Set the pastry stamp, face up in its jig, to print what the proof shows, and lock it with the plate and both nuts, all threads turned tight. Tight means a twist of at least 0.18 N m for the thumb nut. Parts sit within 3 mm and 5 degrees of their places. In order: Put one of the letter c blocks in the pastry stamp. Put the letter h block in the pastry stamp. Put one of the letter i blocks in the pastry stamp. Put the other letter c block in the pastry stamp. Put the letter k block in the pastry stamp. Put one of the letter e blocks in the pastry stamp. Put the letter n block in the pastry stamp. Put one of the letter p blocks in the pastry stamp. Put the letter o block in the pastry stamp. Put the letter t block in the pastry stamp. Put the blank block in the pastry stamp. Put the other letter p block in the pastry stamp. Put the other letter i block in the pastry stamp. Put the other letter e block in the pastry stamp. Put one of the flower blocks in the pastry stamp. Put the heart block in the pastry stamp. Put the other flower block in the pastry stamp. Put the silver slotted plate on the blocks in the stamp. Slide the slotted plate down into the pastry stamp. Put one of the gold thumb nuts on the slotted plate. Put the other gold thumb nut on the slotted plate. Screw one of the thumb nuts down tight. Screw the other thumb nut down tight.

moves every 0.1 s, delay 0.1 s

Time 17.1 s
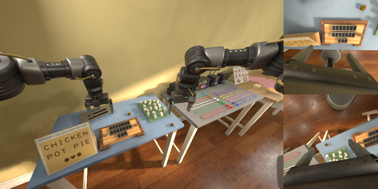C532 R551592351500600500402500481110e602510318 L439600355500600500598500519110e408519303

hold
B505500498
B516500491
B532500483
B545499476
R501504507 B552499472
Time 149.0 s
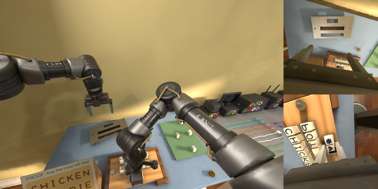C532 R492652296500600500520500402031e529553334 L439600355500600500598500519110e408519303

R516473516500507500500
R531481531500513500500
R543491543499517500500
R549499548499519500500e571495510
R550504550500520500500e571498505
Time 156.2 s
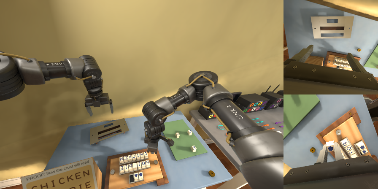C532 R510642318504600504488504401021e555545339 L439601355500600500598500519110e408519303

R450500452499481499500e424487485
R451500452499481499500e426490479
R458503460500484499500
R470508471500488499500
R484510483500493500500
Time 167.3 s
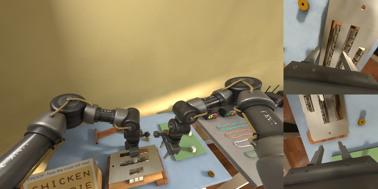C532 R529643319480598496481500598062e597550334 L488650322500600499520499402069e433553315

R499505498500500500531 L489479490501527496500
L484486487503536494500
L481493486504541493500e463495495
L480497486505542493500e462500494
L481496486506542493500
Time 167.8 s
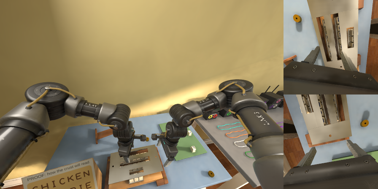C532 R528645319480598496481500598100e596551334 L480641317510600502465505406069e417545313

L482496486508542494500
L481497485509542494500
L481496485509541495500
L481497486510539495500
L486500490508530496500e475502490
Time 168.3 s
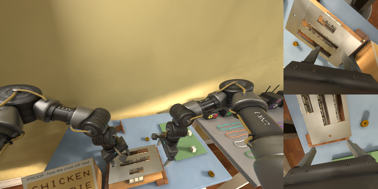C532 R528645319480598496481500598100e595551334 L471639310522597505413522456069e398546307

L491504493506520497500
L497503496503510499500
L499502498
hold
L500500500500500500500
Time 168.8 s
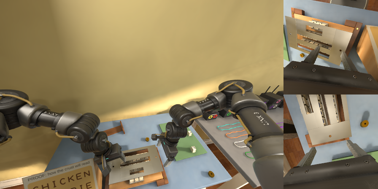C532 R527646319480598496481500598100e595552334 L467641307527596506406527481069e393548305

L500500500500500500540
hold
hold
hold
hold
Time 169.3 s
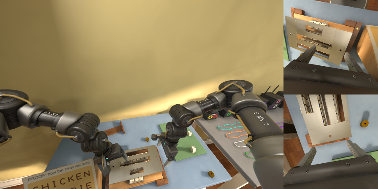C532 R528646319480598496481500598100e595552334 L468641307527596506406527481108e393548305

hold
R500501500 L500501500
R500508500 L501508500
R500515500500499500500 L502516500
R499519500 L503519500
R498518500 L504518500
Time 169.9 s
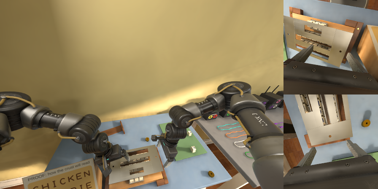C532 R527650319480598496480500598100e595556335 L468645307527596505406527481109e394553306

R495512499 L506512501
R493505498 L507506501
R494501499
hold
L505499501500500498500
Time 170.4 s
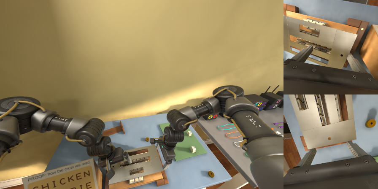C532 R526654319481598496480500598100e593559335 L469650307525597505405526481110e397555307

hold
R495499498
R495497497 L505496499
R495495495 L505494497
R494494493500500502500 L504494494
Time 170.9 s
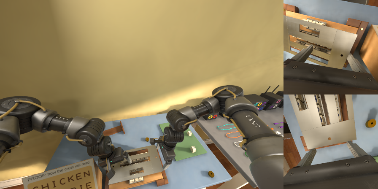C532 R526654318481598496480500598100e592558335 L469649307525597505405525481110e397555307

R494496490 L504495492
R494497489 L504496491
R495497490 L505497493
L505498496
R495498497 L505498499
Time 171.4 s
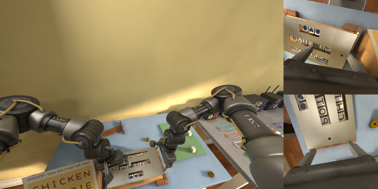C532 R526653314481598496480500598100e591558336 L469648303525597505405525481110e397554307

hold
hold
R495500498 L505500501
R495501498499500501500 L505502500500500497500
R496502498 L505503500
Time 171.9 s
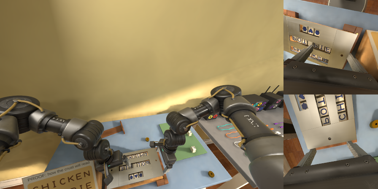C532 R526653314481598496480500598100e591559336 L469649302525597505405526481110e396555307

R495503499 L505503501
R495504499 L505504501
R496504499 L506504501
R496505499 L506504501
R495505499e497504500 L505505501
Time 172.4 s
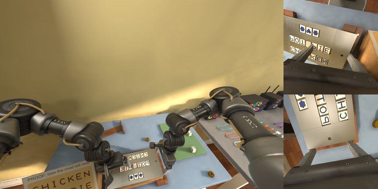C532 R526656314481598496480501598100e591561336 L469652303526597504405526481110e396558307

R495506499e496503501 L505506501e499506499
R495506499e497506500 L505506501e499506499
R495503499e499505500 L505503501e498504499
Le498503500
hold
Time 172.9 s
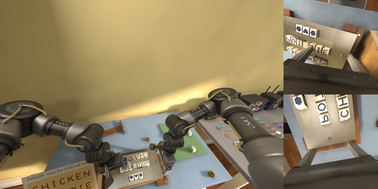C532 R526658314481598496480501598100e590562336 L469654302526597504405526481110e396560307

hold
R499499500 L502498500501500498500
R501497501500500502500 L499495500
R502490501 L498487500501500499500
R502481500 L498480499500500501500
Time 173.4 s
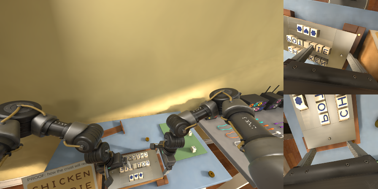C532 R526657314480598496480500598100e592561335 L468652302527596505406527481109e395558306

R502473500501500496500 L498475499499500508500
R503469500502500490500 L497476499497500515500
R502469500503500486500 L497480500496500519500e552460513
R502474500503500485500 L497487500496500518500e548469510
R501484501502500490500 L497494500498500511500
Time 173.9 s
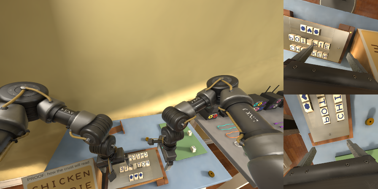C532 R527642314496600499481500598100e578545338 L467641302504600500402504480109e412541311

hold
L500500499500500501500
hold
hold
L500500500 B500500499
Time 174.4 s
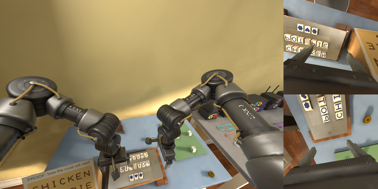C532 R528641314500600500480500598100e575543338 L467641302500600500402500480109e416540312

L499500500 B500500489
B500500471
R501500499 L501500500 B500500453
R504500500500500500500 B500500444
B500500444
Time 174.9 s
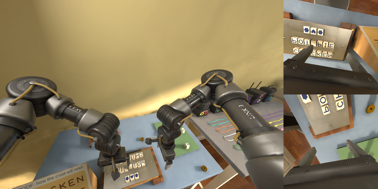C532 R528641314500600500480500598100e575543338 L467641302500600500402500480109e416540312

R501500500 L501500500 B500500452
B500500469
hold
R497500499 L497500499
R497500500
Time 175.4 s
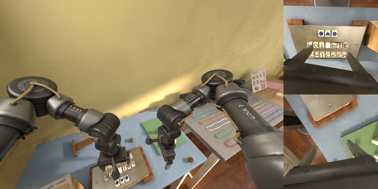C532 R528641314500600500480500598100e575543338 L467641302500600500402500480109e416540312

hold
hold
hold
hold
hold
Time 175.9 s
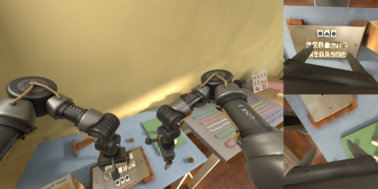C532 R527641314500600500480500598100e575543338 L467641302500600500402500480109e416540312

R516503502500499500460 L504503517500498500460
R535506504500499500460 L510506536500496500460
R553510506500498500460 L516509553500493500460
R562512507500498500460 L519511562500492500460
R566512508500498500463e576511469 L519512566500492500460e527511505
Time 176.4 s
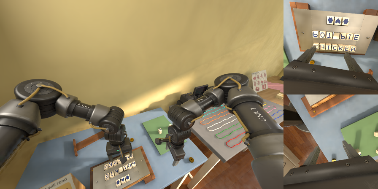C532 R546645317500600500478500598060e597547333 L472645321500600499404500472078e420544313

R565512507500498500500e572508462 L517512566501492500460
R561514506500498500500 L516514563501492500500
R554518505500498500500 L515517557501493499500
R536523504500498499500 L511523539501496499500
R517524502 L505525520501498500500
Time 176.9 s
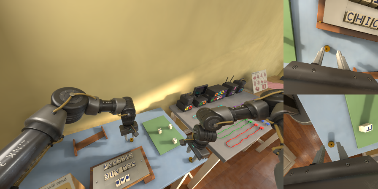C532 R574654320499600500475500597038e626554315 L479653351500600499408500461038e438554315

R503515501e504518496 L501518506
Re503512497 L498507501
hold
L501499499501500500500
R500500500
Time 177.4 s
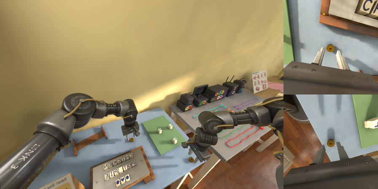C532 R576657320500600500474500597038e628558314 L480657353500600500408500460038e441557315

hold
hold
hold
L499500499
R499500500 L499500499
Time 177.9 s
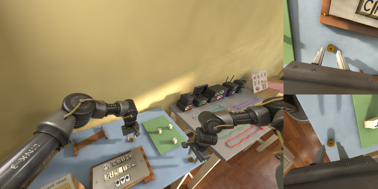C532 R576657320500600500474500597038e628558314 L480657352500600500408500460038e441557315

R499500500
hold
hold
hold
R500507500 L500506500
R501514500 L500514500
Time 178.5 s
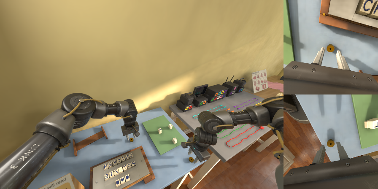C532 R575657320500600500474500597038e628559314 L480657352500600500408500460038e441558315

R501517500 L501518499
R501515500 L501515500e502516499
R500509499 L500509499e499514499
R500503499 Le499505500
hold
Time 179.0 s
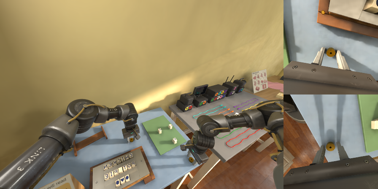C532 R576665320500600500474500597038e627563314 L480665352500600500408500460038e441565314

hold
hold
hold
hold
R500500500
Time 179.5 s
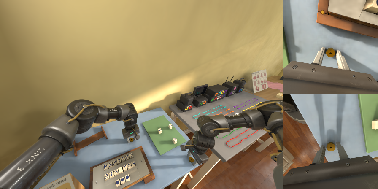C532 R576664320500600500474500597038e627563314 L480664352500600500408500460038e442564315

hold
hold
R500500500500500500462 L500500500500500500462
hold
hold
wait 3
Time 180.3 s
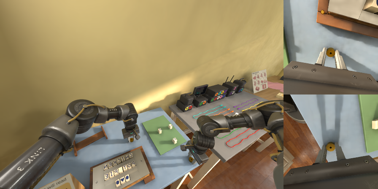C532 R576664320500600500474500597027e627563314 L480664352500600500408500460027e441564315

R500497500 L500498500
R500485500 L500486500
R500471499 L500471500
R499462499 L499462499
R495460499 L497461495
R476468499500499500500e481476517 L489468480500498500500
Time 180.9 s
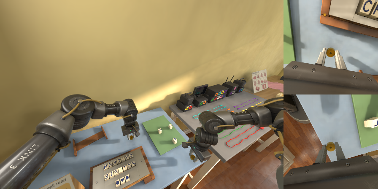C532 R576652320500600500474500597027e629555312 L480653352500600500408500460027e438554315

R454480498500498500500 L478479463499497500500
R437490497500497500500 L469490450499496499500
R430496496499497500500 L464497444499496499500
R428499496500497500500e421498540 L464500439499496500500e451497491
R430499496500497500500e418498532 L466500438499496500500e457497489
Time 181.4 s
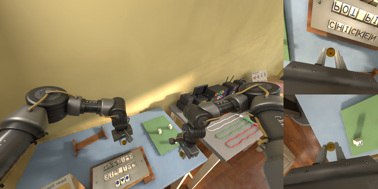C532 R550645319500600500471500596027e599550333 L468645330501600501411501455027e413549312

R432499495500497501500e423497523 L467499438499495501500
R431499496500497501500 L466499439499495500500
R431500497500497500500 L466500440499496500500
R434500497500497500500 L467502443499496500500
R448503497 L474505455
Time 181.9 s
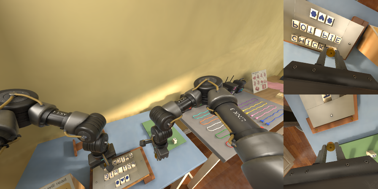C532 R514645317501600500466500594027e559550340 L450645299501600501414501448027e395549306

R467508497500499501500 L484509470499498501500
R485507499 L494507485
hold
L501500500
L500500499
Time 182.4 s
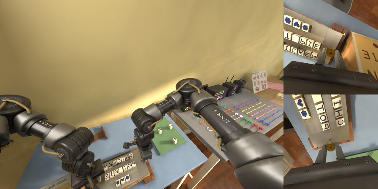C532 R501647316500600500464500593027e551553339 L444647289500600500416500446027e392552305

hold
hold
R495504498 L497504504
R492508497 L495507507
R493509497 L496508506
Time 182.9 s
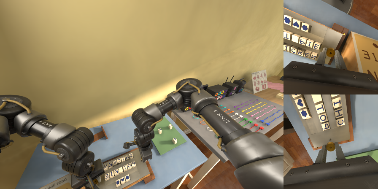C532 R500649315500600500464500593027e548554339 L443648290500600500416500446027e390554304

R496507499 L498507502
R499505500 L500505500
R501504500 L501504500
R502504500 L501503500
R501503500 L500503499
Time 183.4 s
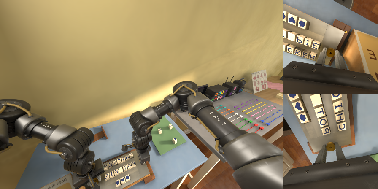C532 R499652315500600500464500593027e548557339 L443652291500600500416500446027e390557304

R500503500 L499503499
R499503499 L499503499
R500503499 L500504500
R500503500 L500504500
hold
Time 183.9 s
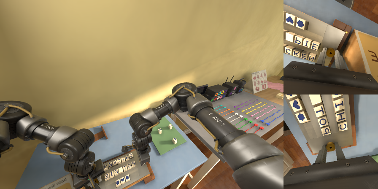C532 R499654315500600500464500593027e547558339 L443653291500600500416500446027e390559304

R500501500
hold
hold
R500501500500503500500 L499500500499502501500
R500501500500509500500 L499500500499509502500
R500501500500528500500 L499500500498528502500
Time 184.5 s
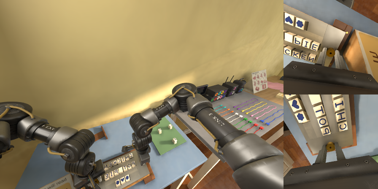C532 R499654315500600500467500594027e548558339 L443654291500600500415500448027e390558304

R500501500500548500500e501503500 L499500500498548502500
R500501500500560500500e496494500 L499500500498559501500
R500501500500561500500 L499500500498561501500
R500501500500562499500 L499500500498562500500
R500501500500562500500e500504500 L500500500498561500500e502498502
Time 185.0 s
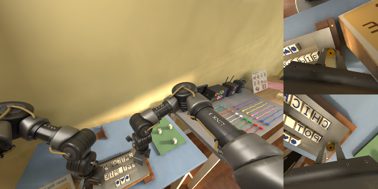C532 R499653315500600500552500585027e548558339 L443653291498600499406499534027e391559305

R500501500500562500500e496494500 L500500500499561500500
R500501500500562500500 L500500500498562499500
R500500500500561500500 L500500500498561499500
R500500500499561500500 L500500500497561499500
R500500500499561500500e498498500 L500500499497561499500e500500499
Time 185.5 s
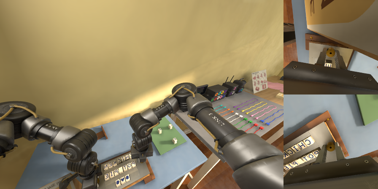C532 R499654315500600500600500493027e548559339 L443653291497600499487500599027e392559305

R500500500500562500500e495492500 L500500499497561499500
R500500500500561499500 L500500499497561499500
R500500500500561500500 L500500499497562499500e502492500
R500500500500561500500e501502500 L500500499497561500500e507487504
R500500500499557500500e498495500 L500500499498557500500
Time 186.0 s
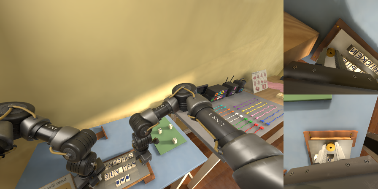C532 R499654315500600500539500408027e548559339 L443654291498600500582502557027e392557305

R500500500500536500500 L500500499498536500500
R500500500500515500500 L500500499498516501500
hold
hold
R500500500500498500510 L499500499500497501510
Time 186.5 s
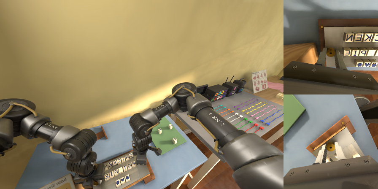C532 R499654315500600500497500400027e547558339 L443654291498600499599502517027e392556305

R500500500500491500507 L499500499500490501506
R500500500500471500500 L500500500500471501500
R500500500500452500500e496492499 L501500500501452501500e504497502
R500500500500442500500 L500500500501442501500
R501500500500439500500 L500500500501439501500
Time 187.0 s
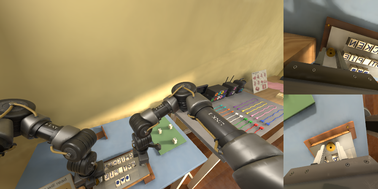C532 R499654315500600500543500410034e546555339 L443654290497600499579503561033e393556305

R500500499500438500500e495490499 L500500500502438501500
R500500500500438500500 L500500500502438501500
R500500500500438500500 L500500500502438501500e502498501
R500500500500439500500 L500500500501439501500
R500499500500439500500 L500499500501440501500
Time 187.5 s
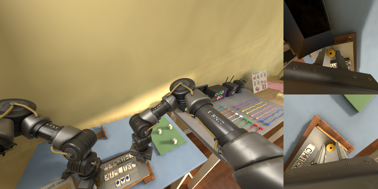C532 R499654315500600500600500497034e544551338 L443654291497600499482501598033e393556306

R500500500500439500500e494490498 L500499500502439501500e499498501
R500500499500439500500 L500500499502439501500
R500500500500439501500 L500500499502439501500
R500500500500440501500 L500501500501440501500e501500501
R501500500500440500500 L500500501501439501500
